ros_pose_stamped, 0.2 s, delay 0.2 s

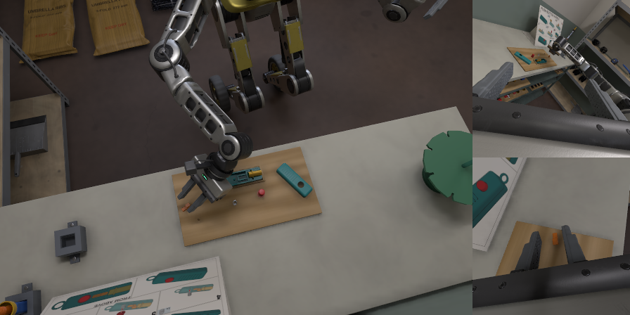R 589 -507 66, 20 -71 -67, -96 -27 0, 33. L 376 174 291, 43 -89 -13, -81 -45 39, 110. Camera 788 -470 869, -31 14 -94, 38 92 2
right_pose: {position: {x: 0.5888, y: -0.5071, z: 0.0656}, orientation: {x: 0.730, y: -0.550, z: 0.323, w: 0.245}}
right_gripper: {position: 0.0325}
left_pose: {position: {x: 0.3757, y: 0.1742, z: 0.2906}, orientation: {x: 0.704, y: -0.265, z: 0.477, w: 0.454}}
left_gripper: {position: 0.1100}

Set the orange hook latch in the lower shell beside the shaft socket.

right_pose: {position: {x: 0.5887, y: -0.5111, z: 0.0631}, orientation: {x: 0.714, y: -0.571, z: 0.317, w: 0.253}}
left_pose: {position: {x: 0.3756, y: 0.1742, z: 0.2907}, orientation: {x: 0.704, y: -0.266, z: 0.477, w: 0.454}}
